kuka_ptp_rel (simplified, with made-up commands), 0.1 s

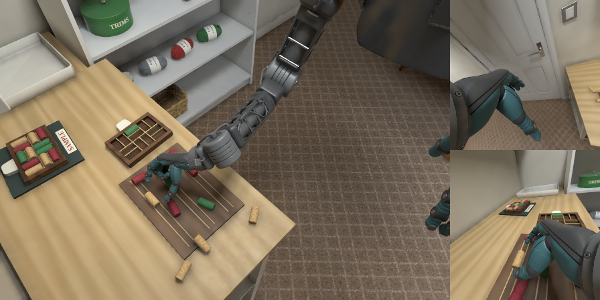R joints 2 12 1 99 -35 -75 120, 553 -448 62, 66 -15 -73, -21 -98 0, 44, tips 15 6 124, 15 87 126, 6 43 74, -10 40 66. L joints 99 33 -72 114 67 -102 88, 493 54 454, 5 -11 -99, -98 -19 -3, 96, tips 15 12 123, 21 -106 124, 4 -106 125, -13 -107 122. Torso joints 506. Base. Camera 808 -76 817, -49 -30 -82, -52 85 -1

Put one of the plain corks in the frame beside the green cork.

R: PTP_REL {A1 0.39, A2 0.21, A3 -0.51, A4 -0.63, A5 -0.11, A6 -0.28, A7 0.77}
L: PTP_REL {A1 -0.02, A2 0.05, A3 -0.01, A4 0.03, A5 -0.02, A6 0.01, A7 -0.03}
